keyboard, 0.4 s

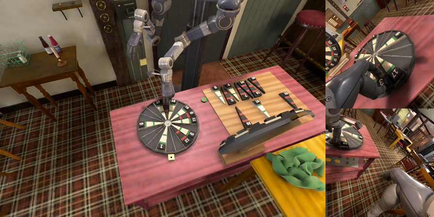R -194 703 974, 0 100 0, -50 0 -87, 96, tips 15 -12 123, 21 106 124, 4 106 125, -13 107 122, -28 104 102. L -5 833 657, -1 100 4, -10 -4 99, 20, tips 15 -28 124, 24 -63 126, 6 -64 125, -10 -43 56, -22 -42 51. Base. Camera 887, -2 82 58, 100 3 0

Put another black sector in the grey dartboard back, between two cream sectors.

L> a1 f7 w1 k3 x15
